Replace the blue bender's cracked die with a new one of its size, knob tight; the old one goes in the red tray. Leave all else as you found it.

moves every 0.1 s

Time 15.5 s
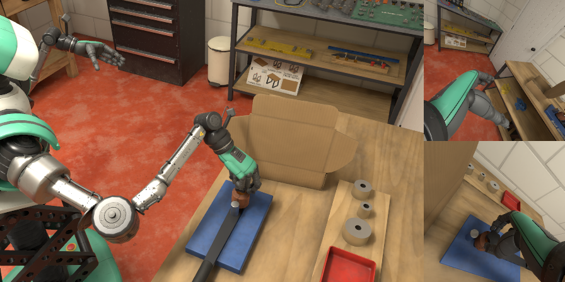C540 R522689433501600500587499451034t520523625i524571625m506573626r490540566l479539559e446667384 L406664559568546442441486420096t515512623i521394624m504394625r487393622l472396602e307707555

Rt496503499i500499500m500497499
Rt497511498i499495499m500495498r500500498l500500498
Rt499519496i499492498m500493497r500500497
Ri499491498m499492497l501500497
R500499498500499501500t499518495r500500497
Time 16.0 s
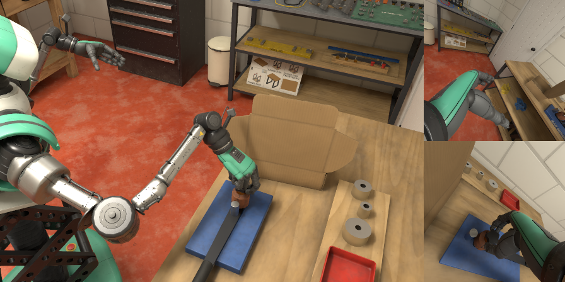C540 R522690433501600500586500450032t519524625i524571625m506572625r490540563l479539557e446667384 L406664559568546442441486420096t515512623i521394624m504394625r487393622l472396602e307707555

R500499498500495501500i498490498r500500497l501500498
R500499498500488500500t499517496l500500498
R499499498500479500500t500517496r500500497l500500498
R499499498500471500500
R500500498500467500500r500501497l500501498
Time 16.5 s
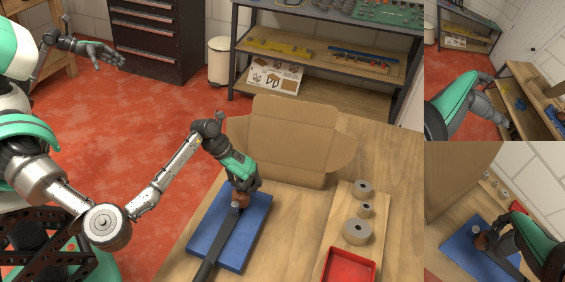C540 R522689433500600500598500482032t521524624i523571625m505571625r490540559l479540554e443666377 L406664559568546442441486420096t515512623i521394624m504394625r487393622l472396602e307707555

R500500499500466500500
R500500499500465501500
R500500499500465501500t498517496r499501498l500501498
R500500499501466500500e493490489
R500500499501466500500
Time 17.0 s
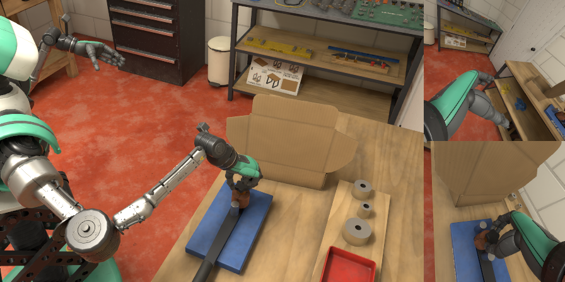C540 R522689433500600500591500542032t521524624i523571625m505571625r490542556l478541551e438662369 L406664559568546442441486420096t515512623i521394624m504394625r487393622l472396602e307707555

R500500499501466500500r500502499
R501500499501466500500
R501500499500465500500
R501500499500465500500
R501500500500466500500
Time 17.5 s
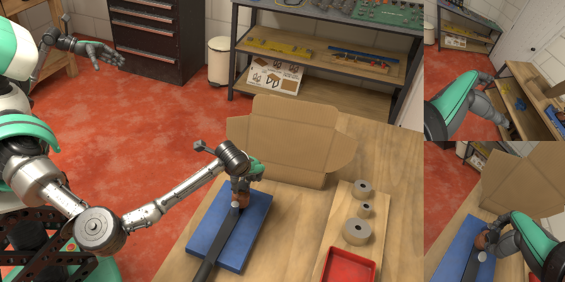C540 R522689433500600500548501588032t520524624i523571625m505571625r490543556l478541551e441664373 L405664559568546442441486420096t515512623i521394624m504394625r487393622l472396602e307707555

R501499500501466500500
R501499500501466500500
R501499500500466500500
R501499500499470500500
R501499500500477500500
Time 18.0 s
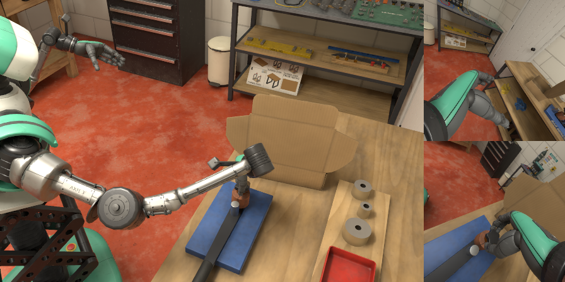C540 R522689433500600500492500600032t520524624i523571625m505571625r490543556l478541551e450663389 L406664559568546442441486420096t515512623i521394624m504394625r487393622l472396602e307707555

R501499500500485500500
hold
Rt501517496
hold
Rt501516496
